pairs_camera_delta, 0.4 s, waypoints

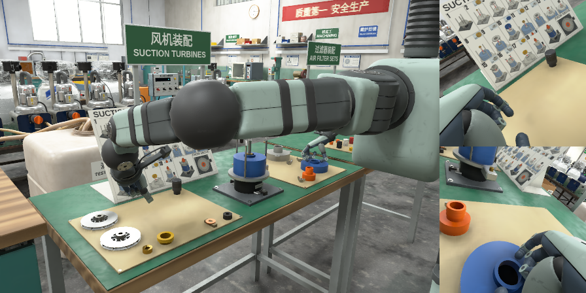R 378 65 1288, -6 98 -17, -99 -5 10, 28, tips 13 12 90, 13 67 91, 5 37 62, -8 34 55. L -181 127 795, 34 82 47, 57 22 -79, 16, tips 14 -19 91, 14 -59 92, 5 -37 62, -8 -34 55. Base. Camera 416, 1 -97 -26

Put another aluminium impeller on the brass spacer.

R: position x=+0 y=+0 z=+0 grip=+1 thumb thumb_x=+0 thumb_y=+0 thumb_z=+0 index index_x=+0 index_y=+0 index_z=+0 middle middle_x=+0 middle_y=+0 middle_z=+0 ring ring_x=+0 ring_y=+0 ring_z=+0 | L: position x=-61 y=+49 z=-47 rotation rx=-0.3 ry=-2.4 rz=-0.5 grip=+1 thumb thumb_x=+0 thumb_y=+1 thumb_z=+0 index index_x=+0 index_y=+0 index_z=+0 middle middle_x=+0 middle_y=+0 middle_z=-1 ring ring_x=+0 ring_y=+0 ring_z=+0 | base forward=+0 left=+0 turn_left=+0.0
